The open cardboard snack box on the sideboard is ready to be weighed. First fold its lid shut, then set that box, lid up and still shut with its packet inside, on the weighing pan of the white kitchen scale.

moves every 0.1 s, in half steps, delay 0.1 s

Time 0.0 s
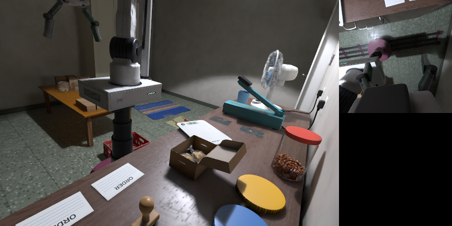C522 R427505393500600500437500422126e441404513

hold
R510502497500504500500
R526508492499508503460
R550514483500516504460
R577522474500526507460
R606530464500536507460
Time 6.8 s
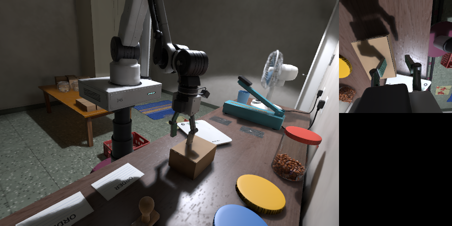C522 R517575381500600500422500563055e474423445

hold
R502490499501500502540
R505478497501500502540
R521472484501500502540
R538476469500500500540
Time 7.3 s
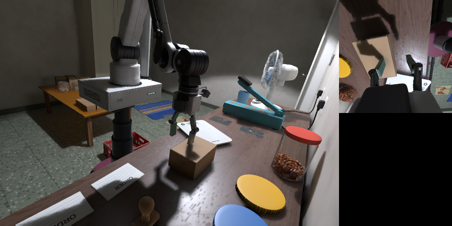C522 R517572380500600500422500563075e474423447

R555490455500500500540
R560508452500500500537
R551532460
R537552472
R521568484
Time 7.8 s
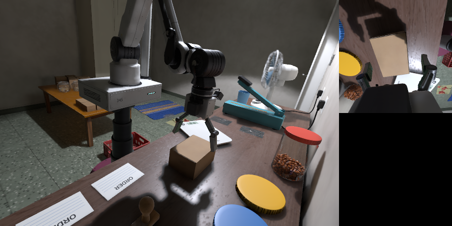C522 R527575372499600500422499563125e480428441

R509572492
R503566498
R500552500
R500532500
R500516500
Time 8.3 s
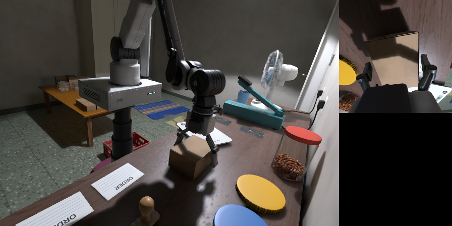C522 R528587371500600500422500563125e484436435

hold
hold
hold
R500500500500500500474
hold
hold
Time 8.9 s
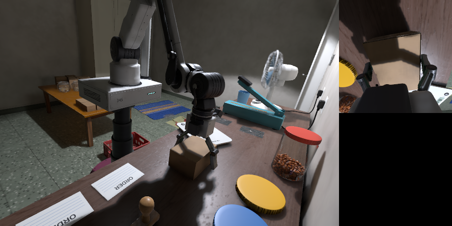C522 R528587371500600500422500563117e485436434

hold
hold
hold
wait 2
R500486500500504500500
R502468503500508500500
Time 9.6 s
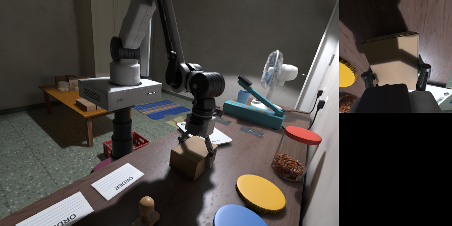C522 R528587371499600500422500563103e485436434

R505442513500514500500
R511426528500518500500
R521428553499522498500
R530440577499524498500
R540462602500526500500
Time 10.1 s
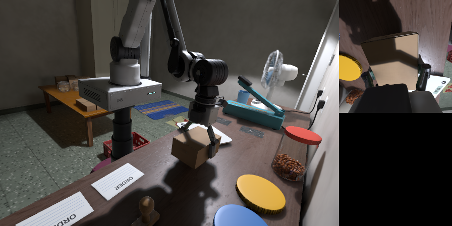C522 R530577375499600500428500570103e482429441

R546480617500528500500
R550494624502528499500
R549498626502530499500
R549500626502530499500
R547502623502528499500
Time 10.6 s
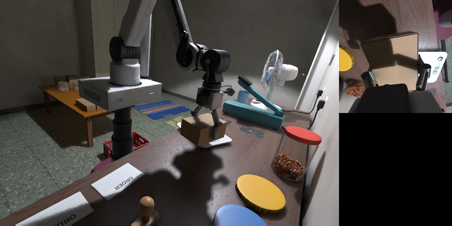C522 R539572397500600499443500582103e483423454

R542508610502522499500
R537518592502514499500
R527528567
R518532543
R508526523501502502504
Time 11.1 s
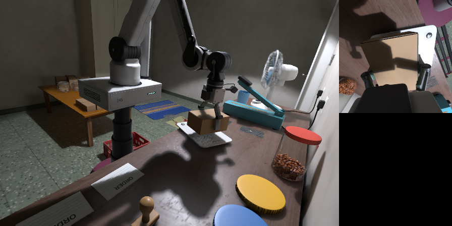C522 R547575418500600500455500589103e488421462

hold
R502506503500500500500
hold
R500500500500500500504
hold
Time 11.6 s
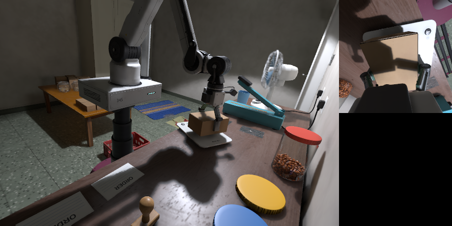C522 R548578420500600500456500590102e491423462

R500500500500500500500
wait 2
R500508500
R500516500
R500524500
R500526500
